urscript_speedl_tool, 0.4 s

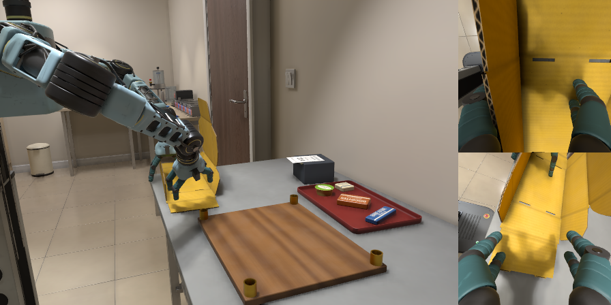R -128 331 982, -7 76 65, 85 -29 44, 98, tips 19 -57 131, 19 57 132, -19 57 131, -19 -57 131. L -245 387 1253, -1 100 0, 97 1 25, 112, tips 18 66 131, 19 -66 131, -19 -66 131, -19 66 131. Base. Camera 401, -1 24 97, 100 4 0

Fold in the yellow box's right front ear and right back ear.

speedl(in_tool([-0.032, -0.006, 0.107, 0.07, 0.04, 0.35]), a=5) # right
rq_move(32) # right
set_thumb([0.000, 0.000, 0.000]) # right
set_index([0.000, 0.000, 0.000]) # right
set_middle([0.000, 0.000, 0.000]) # right
set_ring([0.000, 0.000, 0.000]) # right
speedl(in_tool([0.000, 0.000, 0.000, 0.00, 0.00, 0.00]), a=5) # left
rq_move(0) # left
set_thumb([0.000, 0.000, 0.000]) # left
set_index([0.000, 0.000, 0.000]) # left
set_middle([0.000, 0.000, 0.000]) # left
set_ring([0.000, 0.000, 0.000]) # left
set_base([0.000, 0.000, 0.000])
